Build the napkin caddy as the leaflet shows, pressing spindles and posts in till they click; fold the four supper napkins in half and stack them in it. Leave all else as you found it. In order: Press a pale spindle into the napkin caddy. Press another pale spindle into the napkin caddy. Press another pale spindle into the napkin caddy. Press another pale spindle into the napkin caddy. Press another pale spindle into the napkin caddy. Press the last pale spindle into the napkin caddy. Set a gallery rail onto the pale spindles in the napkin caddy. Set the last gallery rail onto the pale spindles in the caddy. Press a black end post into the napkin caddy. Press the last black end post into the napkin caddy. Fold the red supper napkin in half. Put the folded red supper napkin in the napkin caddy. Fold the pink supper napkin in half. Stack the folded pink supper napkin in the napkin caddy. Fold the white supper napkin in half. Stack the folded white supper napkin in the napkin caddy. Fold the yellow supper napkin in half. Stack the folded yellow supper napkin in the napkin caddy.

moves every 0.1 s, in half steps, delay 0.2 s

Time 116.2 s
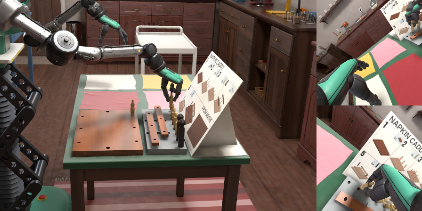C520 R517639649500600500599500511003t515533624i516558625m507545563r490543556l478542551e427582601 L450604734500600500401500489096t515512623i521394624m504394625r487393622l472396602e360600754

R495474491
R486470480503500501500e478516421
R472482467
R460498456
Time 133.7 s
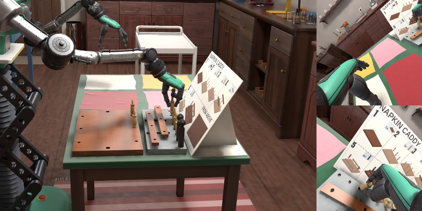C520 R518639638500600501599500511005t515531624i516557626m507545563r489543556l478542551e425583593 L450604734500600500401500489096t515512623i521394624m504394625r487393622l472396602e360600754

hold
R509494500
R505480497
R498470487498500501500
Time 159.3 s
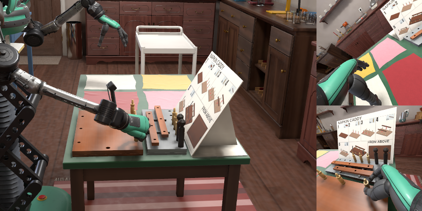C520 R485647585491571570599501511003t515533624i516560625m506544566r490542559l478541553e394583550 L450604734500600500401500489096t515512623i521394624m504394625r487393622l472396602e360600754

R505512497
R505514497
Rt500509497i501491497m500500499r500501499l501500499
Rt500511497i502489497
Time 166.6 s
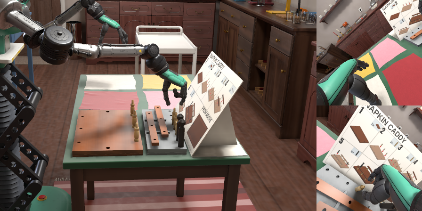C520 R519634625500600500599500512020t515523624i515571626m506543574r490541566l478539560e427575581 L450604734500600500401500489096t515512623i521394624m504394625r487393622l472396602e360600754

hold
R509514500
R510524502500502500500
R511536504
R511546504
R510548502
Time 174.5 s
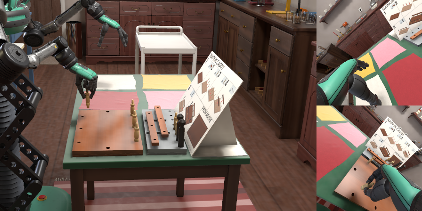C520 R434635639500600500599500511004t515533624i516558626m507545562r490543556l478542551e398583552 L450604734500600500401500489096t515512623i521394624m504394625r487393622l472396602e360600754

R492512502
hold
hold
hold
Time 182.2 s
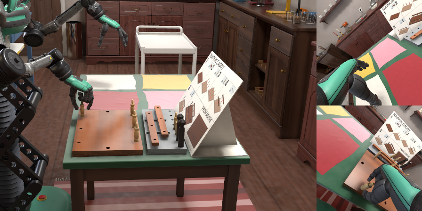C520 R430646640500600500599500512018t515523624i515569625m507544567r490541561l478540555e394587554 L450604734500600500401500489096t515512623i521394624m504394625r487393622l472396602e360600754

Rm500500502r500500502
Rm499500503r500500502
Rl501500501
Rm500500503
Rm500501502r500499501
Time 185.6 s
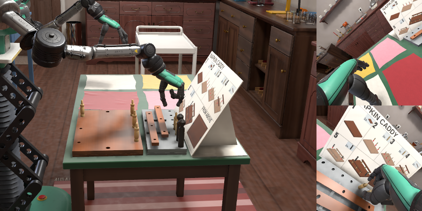C520 R517632615499600500599501511019t515523624i515571625m506544575r490540566l479539559e423576572 L450604734500600500401500489096t515512623i521394624m504394625r487393622l472396602e360600754

R515510495
hold
hold
hold
hold
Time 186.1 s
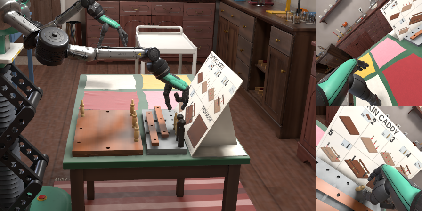C520 R520634614500600500599500511019t515523624i515571625m506544575r490540566l479539559e425575576 L450604734500600500401500489096t515512623i521394624m504394625r487393622l472396602e360600754

R511514499
R512526501
R512538501
R511546499
R511548499
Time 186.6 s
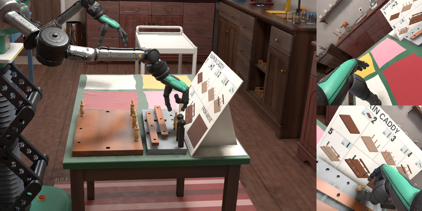C520 R520636614500600500599500511019t515523624i515571625m506544575r490540566l479539559e425576577 L450604734500600500401500489096t515512623i521394624m504394625r487393622l472396602e360600754

R511546499
R511536499
R512526501
hold
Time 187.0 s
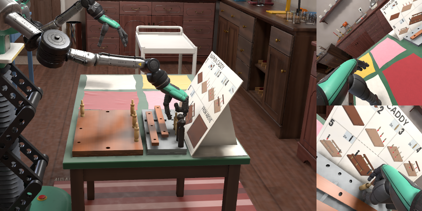C520 R520645614500600500599500511019t515523624i515571625m506544575r490540566l479539559e425579581 L450604734500600500401500489096t515512623i521394624m504394625r487393622l472396602e360600754

hold
hold
R511508499
Rt500502500i500498500
Rt500504500i500496500
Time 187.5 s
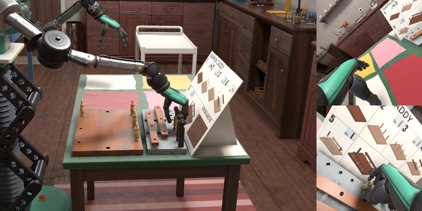C520 R520647614500600500599500511019t515523624i515571625m506544575r490540566l479539559e425579581 L450604734500600500401500489096t515512623i521394624m504394625r487393622l472396602e360600754

Rt500504500
Rt500504500i500496500
Rt500504500i500496500
Ri500496500
Rt500503500i500496500
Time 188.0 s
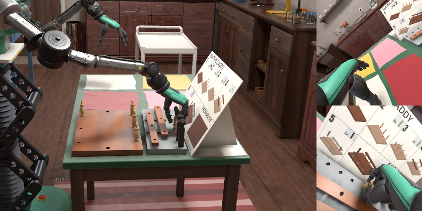C520 R520647614500600500599500511013t515527624i516567625m506544574r490540566l479539559e425579581 L450604734500600500401500489096t515512623i521394624m504394625r487393622l472396602e360600754

Rt500503500i500496500
Rt499503500i500496500
Rt499504500i500495500
Rt500501500i500499500
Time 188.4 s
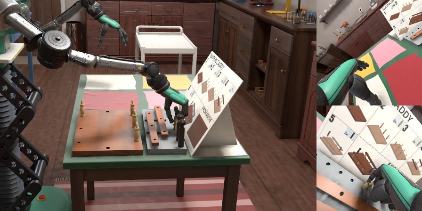C520 R520647614500600500599500511006t516531624i516561625m506544574r490540566l479539559e425579581 L450604734500600500401500489096t515512623i521394624m504394625r487393622l472396602e360600754

Rt501505498i501495498m500500499r500500499
Rt501509497i501491497m500500497r500500497l500500497
Rt501511496i501490496
Rt501510497m500500497r500500497
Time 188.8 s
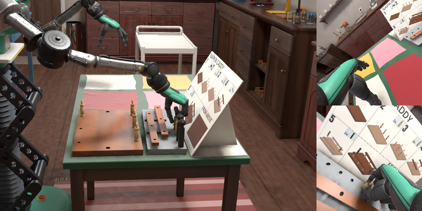C520 R520647614500600500599500511004t515532624i516560625m506544574r490540565l479539559e425579581 L450604734500600500401500489096t515512623i521394624m504394625r487393622l472396602e360600754

Rt502511497i502490497m500500497r500500497l501501498
Rm500500497l501501498
Rm500500497r500500497l501501498
Rt501510497m500500497l500500498
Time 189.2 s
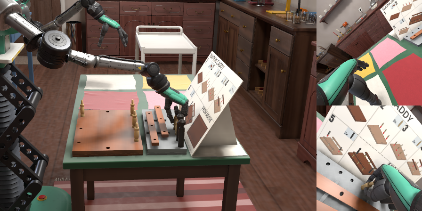C520 R520647614500600500599500511003t515533624i516559625m506544570r490540561l479540555e425579581 L450604734500600500401500489096t515512623i521394624m504394625r487393622l472396602e360600754

Rm500500497r500501497l500500498
hold
Rm500500497r500501498l500501498
hold
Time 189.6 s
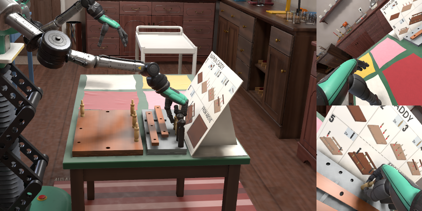C520 R520647614500600500599500511003t515533624i516559625m506544566r490540558l479540553e425579581 L450604734500600500401500489096t515512623i521394624m504394625r487393622l472396602e360600754

hold
R511504499t502510497m500501498r500501499l500501499e485496452
R511498499
R511492499
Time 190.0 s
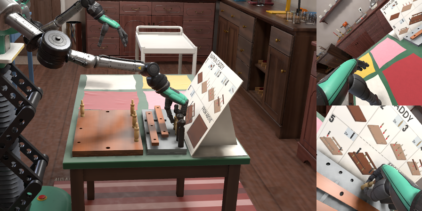C520 R520647614500600500599500511003t515533624i516559625m506544564r490541557l478541551e425579581 L450604734500600500401500489096t515512623i521394624m504394625r487393622l472396602e360600754

R512486501r499502499
R511486499
R509486500
R511492499501498502500
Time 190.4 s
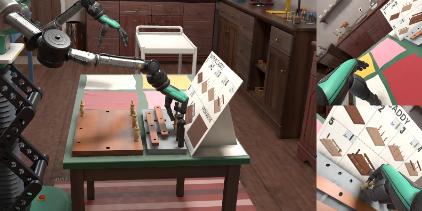C520 R520644614500600500599500511004t515533624i516559625m506545563r490542556l478542551e425578579 L450604734500600500401500489096t515512623i521394624m504394625r487393622l472396602e360600754

R511498499
hold
hold
hold
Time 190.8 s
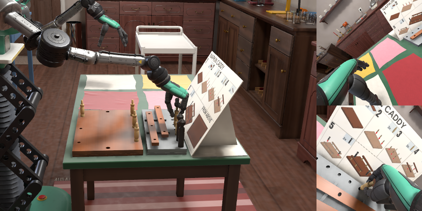C520 R520641614500600500599500512004t515533624i516559625m506545562r490543555l478542551e425577578 L450604734500600500401500489096t515512623i521394624m504394625r487393622l472396602e360600754

R509494500
R506478499502502499500
R496464496
R479460490
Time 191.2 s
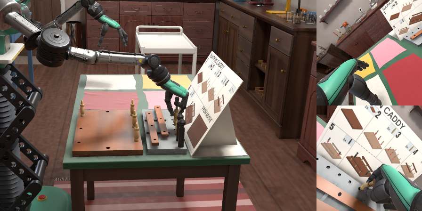C520 R520639614500600500599500512004t515533624i516559625m506545562r490543555l478542551e425577578 L450604734500600500401500489096t515512623i521394624m504394625r487393622l472396602e360600754

R460472482
R440490474
R429502471
R429504471
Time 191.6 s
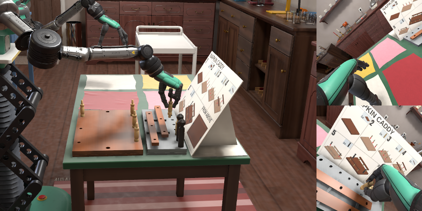C520 R513631611501600500599499511004t515533624i516559625m506545562r490543555l478542551e421576568 L450604734500600500401500489096t515512623i521394624m504394625r487393622l472396602e360600754

R429506471e431466412
R427506472
R427506472 L504502500
R429506471
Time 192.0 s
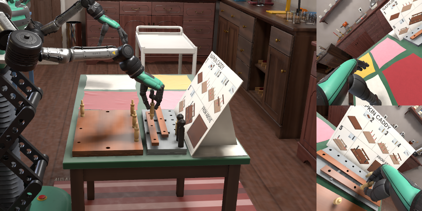C520 R496631604501600500599499511004t515533624i516559625m506545562r490543555l478542551e410574553 L450604734500600500401500489096t515512623i521394624m504394625r487393622l472396602e360600754

R430506468
R430506468
R431506470
R430506468
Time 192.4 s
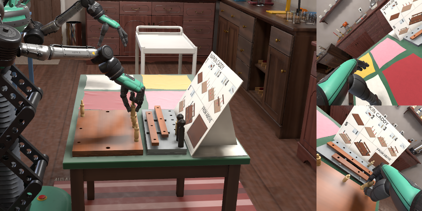C520 R478631597501600501599499511004t515533624i516559625m506545562r490543555l478542551e396565540 L450604734500600500401500489096t515512623i521394624m504394625r487393622l472396602e361600754

R430506468t503510497
R430506468
R432506467
R432506467
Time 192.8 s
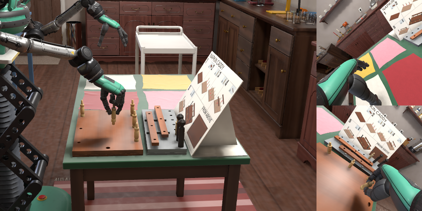C520 R461632590501600501599499511004t516533624i516559625m506545562r490543555l478542551e385552533 L450604734500600500401500489096t515512623i521394624m504394625r487393622l472396602e361600754

R433508469
R435510470
R446520473
R458526479
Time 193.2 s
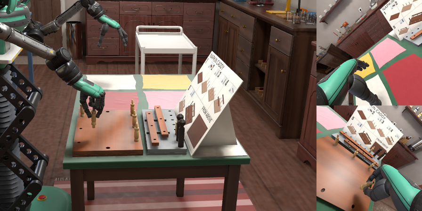C520 R447633585501600501599499511004t517533624i516559625m506545562r490543555l478542551e380540530 L450604734500600500401500489096t515512623i521394624m504394625r487393622l472396602e361600754

R472524485
R485518492498500501500
R498512496
hold
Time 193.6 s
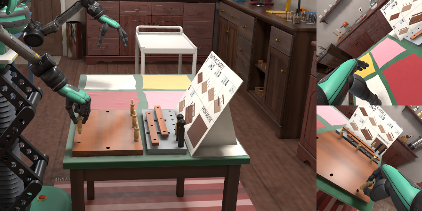C520 R437637580501600501599499511004t517533624i516559625m506545562r490543555l478542551e376533530 L450604734500600500401500489096t515512623i521394624m504394625r487393622l472396602e361600754

hold
R507502501
Rt500510497i501489496
hold
hold
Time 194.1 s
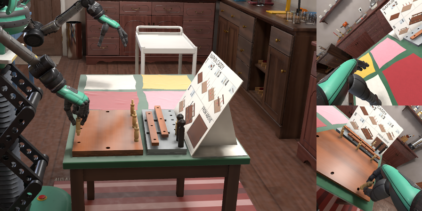C520 R437637580500600501599500511004t517533624i516559625m506545562r490543555l478542551e376533530 L450604734500600500401500489096t515512623i521394624m504394625r487393622l472396602e361600754

hold
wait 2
R508502498
hold
R507502501
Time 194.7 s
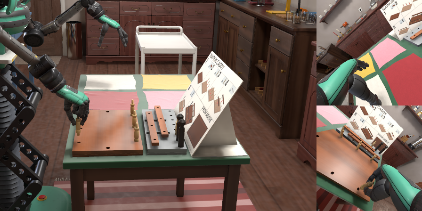C520 R437637580500600501599500511004t516533624i516559625m506545562r490543555l478542551e376533530 L450604734500600500401500489096t515512623i521394624m504394625r487393622l472396602e361600754

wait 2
R507504501
R507506501
R507508501
R507510501
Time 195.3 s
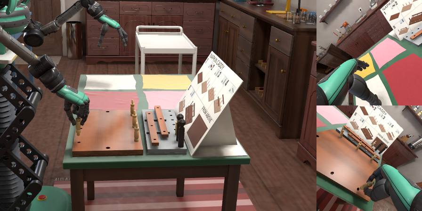C520 R437638580500600501599500511004t516533624i516559625m506545562r490543555l478542551e376533530 L450604734500600500401500489096t515512623i521394624m504394625r487393622l472396602e361600754

R509510500
R509512500
R507512501
R507512501498500501500
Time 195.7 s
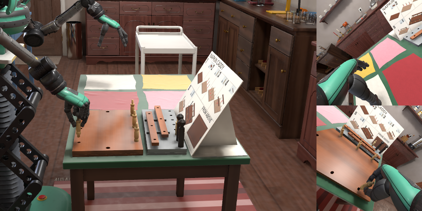C520 R437639580500600501599500511004t516533624i516559625m506545562r490543555l478542551e377535530 L450604734500600500401500489096t515512623i521394624m504394625r487393622l472396602e361600754

R506512499
R506512499
R507512501
R507514501
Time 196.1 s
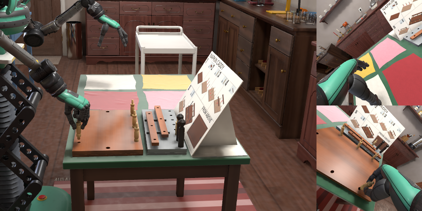C520 R437641580500600500599500511004t516533624i516559625m506545562r490543555l478542551e377536530 L450604734500600500401500489096t515512623i521394624m504394625r487393622l472396602e361600754

R507514501
R506512499
R506512499
R505512502
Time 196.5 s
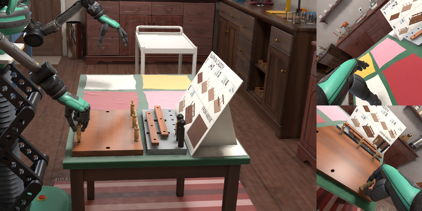C520 R437644580500600500599500511004t516533624i516559625m506545562r490543555l478542551e378539530 L450604734500600500401500489096t515512623i521394624m504394625r487393622l472396602e361600754

R505512502
R507510501
R506508499
hold
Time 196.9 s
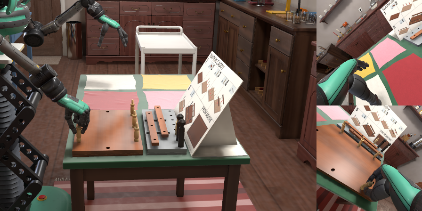C520 R437645580500600500599500511004t516533624i516559625m506545562r490543555l478542551e378540530 L450604734500600500401500489096t515512623i521394624m504394625r487393622l472396602e361600754

hold
hold
R507504501t500513496i502486495
R507506501t501514496
R507508501i503485495
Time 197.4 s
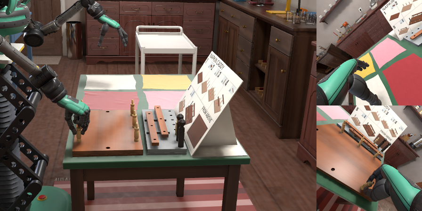C520 R437646580500600500599500511004t516533624i516559625m506545562r490543555l478542551e378541530 L450604734500600500401500489096t515512623i521394624m504394625r487393622l472396602e361600754

R504508500
R504508500
R504508500
R507508501
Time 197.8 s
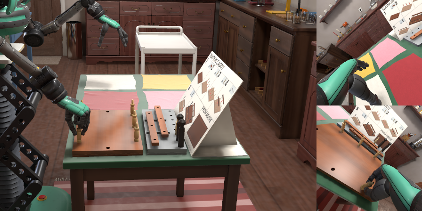C520 R437646580500600500599500511004t515533624i517559625m506545562r490543555l478542551e378541530 L450604734500600500401500489096t515512623i521394624m504394625r487393622l472396602e361600754

R507508501
hold
hold
hold
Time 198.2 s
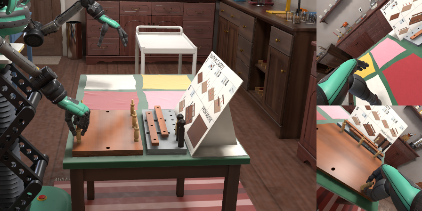C520 R437647580500600500599500511004t515533624i517558625m506545562r490543555l478542551e378541530 L450604734500600500401500489096t515512623i521394624m504394625r487393622l472396602e361600754

hold
hold
hold
R507504501
hold
Rt503515495i501487495
R506502499
hold
R507500501
R507498501
R507502501
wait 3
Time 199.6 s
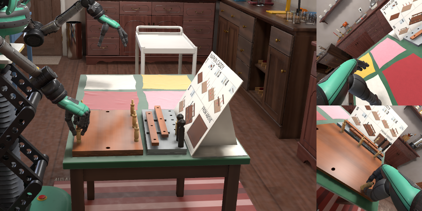C520 R437647580500600500599500511004t515533624i516558625m506545562r490543555l478542551e378541530 L450604734500600500401500489096t515512623i521394624m504394625r487393622l472396602e361600754

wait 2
R506502499t503514496i502488496
Rt502506498i501495498
Rt500499500i500501500
hold
Rt500499500i500501500
Rt500498500i499502500
Rt500496500i499504500
Rt500492500i499509500m500499505r500498504l500498503
Rt500494500i500508500m500498507l500499503
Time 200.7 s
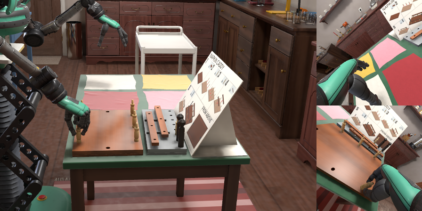C520 R437646580500600500599500511008t515530624i516561625m506545562r490543555l478542551e378541530 L450604734500600500401500489096t515512623i521394624m504394625r487393622l472396602e361600754

Ri500506500m500497506r500498507l501498506
Rm500500505r500500504l501499503
Rm500500505r500500502l501498503
Rm500500502r500500502l501499503
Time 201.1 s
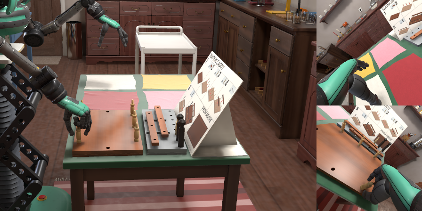C520 R437646580500600500599500511018t515523624i515570625m506543569r490541561l478540555e378541530 L450604734500600500401500489096t515512623i521394624m504394625r487393622l472396602e361600754

Rm500500502
Rm500501502r500500502
Rr500500502
Rl500500501
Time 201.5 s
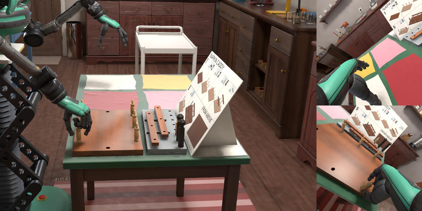C520 R437647580500600500599500511019t515523624i515570625m506543573r490541564l479539559e378541530 L450604734500600500401500489096t515512623i521394624m504394625r487393622l472396602e361600754

Rr500499501
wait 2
R507494501
R507482501
R507464501
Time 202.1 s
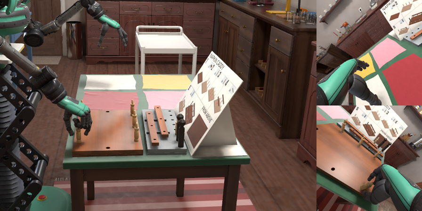C520 R437646580500600500599500511019t515523624i515570625m506544574r490540566l479539560e378541530 L450604734500600500401500489096t515512623i521394624m504394625r487393622l472396602e361600754

R508448503498498501500
R521444505
R539446510498500501500
R556464512491500500500
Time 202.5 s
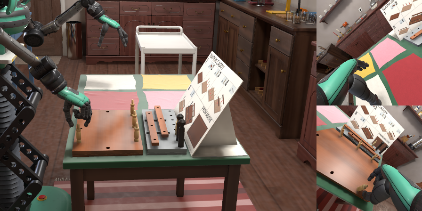C520 R438635581500600500599500512019t515523624i515570625m506544574r490540566l479539560e376533530 L450604734500600500401500489096t515512623i521394624m504394625r487393622l472396602e361600754

R567486518486500498500
R575500520483500497500
R581502522483500497500
R582500521484500499500
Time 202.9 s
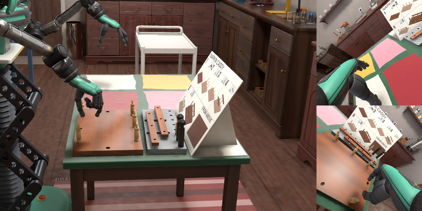C520 R448630583500600493599501511019t515523624i515570625m506544574r490540566l479539560e379537530 L450604734500600500401500489096t515512623i521394624m504394625r487393622l472396602e361600754

R582500521486500498500
R582502521485500497500
R582502521485500497500
R582502521485500497500
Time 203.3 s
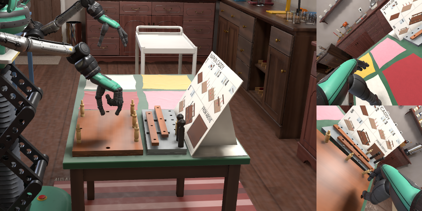C520 R465630588501598482599501512019t515523624i515570625m506544574r490540566l479539560e387557534 L450604734500600500401500489096t515512623i521394624m504394625r487393622l472396602e361600754

R582502521483500497500
R580504520483502497500
R582504519485502497500
R582504519485500497500
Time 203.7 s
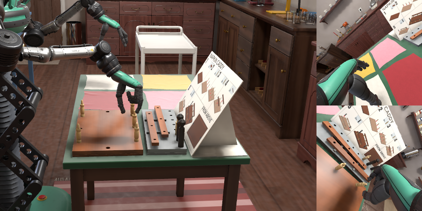C520 R482630592502596471599502512019t515523624i515570625m506544574r490540566l479539560e398571544 L450604734500600500401500489096t515512623i521394624m504394625r487393622l472396602e361600754

R582504521485500497500e537506533
R582504519485500497500
R583504518485500497500
R579506518487500496500 L504502500
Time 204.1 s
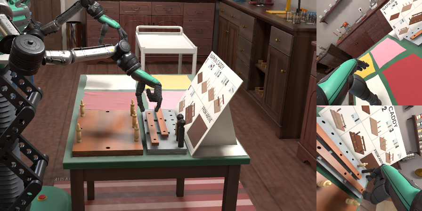C520 R498629596503592460599502511019t515523624i515570625m506544574r490540566l479539560e411578557 L450604734500600500401500489096t515512623i521394624m504394625r487393622l472396602e361600754

R574510518487500496500
R567516518489500496500
R562526516
R550528510
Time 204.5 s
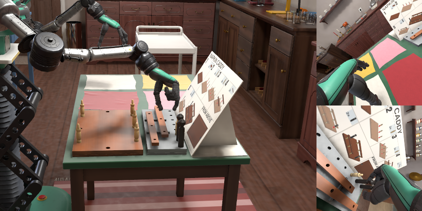C520 R513630600504587451599502511019t515523624i515570625m506544574r490540566l479539560e421579572 L450604734500600500401500489096t515512623i521394624m504394625r487393622l472396602e361600754

R537524506
R524516503
hold
R509508500
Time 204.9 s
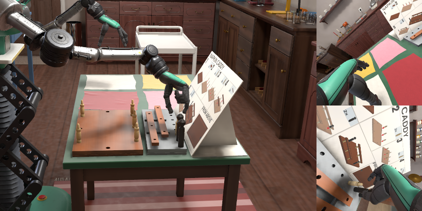C520 R521633603504586450599501511019t515523624i515570625m506544574r490540566l479539560e427578583 L450604734500600500401500489096t515512623i521394624m504394625r487393622l472396602e361600754

hold
hold
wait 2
R509512500
R509520500502500499500
